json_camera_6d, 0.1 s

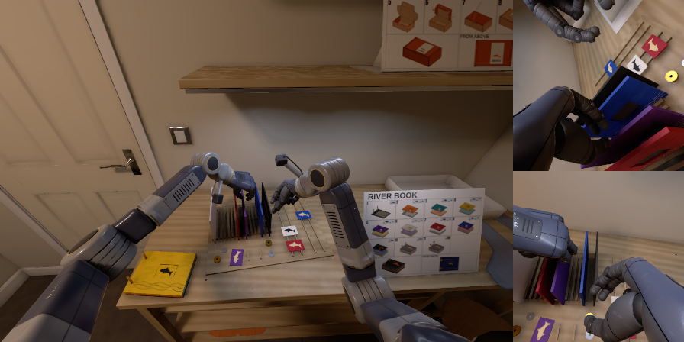R 61 113 591, -50 77 41, 15 -39 91, 28, tips 15 26 124, 24 69 125, 6 68 126, -10 40 66, -21 39 59. L -47 101 707, -6 58 81, -99 9 -13, 8, tips 15 -35 125, 24 -59 125, 7 -58 125, -10 -40 66, -21 -40 59. Base. Camera 665, 0 -82 -57
{"right": {"position": [0.061, 0.113, 0.591], "rotation": [-0.855, -0.513, -0.079, 0.148, -0.387, 0.910], "gripper": 0.028, "thumb": [0.015, 0.026, 0.124], "index": [0.024, 0.069, 0.125], "middle": [0.006, 0.068, 0.126], "ring": [-0.010, 0.040, 0.066], "little": [-0.021, 0.039, 0.059]}, "left": {"position": [-0.047, 0.101, 0.707], "rotation": [0.147, 0.808, -0.570, -0.988, 0.087, -0.130], "gripper": 0.008, "thumb": [0.015, -0.035, 0.125], "index": [0.024, -0.059, 0.125], "middle": [0.007, -0.058, 0.125], "ring": [-0.010, -0.040, 0.066], "little": [-0.021, -0.040, 0.059]}, "base": [0.000, 0.000, 0.000]}

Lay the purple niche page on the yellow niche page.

{"right": {"position": [0.058, 0.114, 0.590], "rotation": [-0.856, -0.512, -0.078, 0.149, -0.388, 0.910], "gripper": 0.028, "thumb": [0.015, 0.025, 0.124], "index": [0.024, 0.069, 0.125], "middle": [0.006, 0.069, 0.126], "ring": [-0.010, 0.040, 0.067], "little": [-0.022, 0.039, 0.060]}, "left": {"position": [-0.050, 0.101, 0.707], "rotation": [0.149, 0.810, -0.567, -0.987, 0.092, -0.129], "gripper": 0.008, "thumb": [0.015, -0.035, 0.125], "index": [0.024, -0.058, 0.125], "middle": [0.007, -0.059, 0.125], "ring": [-0.010, -0.040, 0.066], "little": [-0.021, -0.039, 0.059]}, "base": [0.000, 0.000, 0.000]}
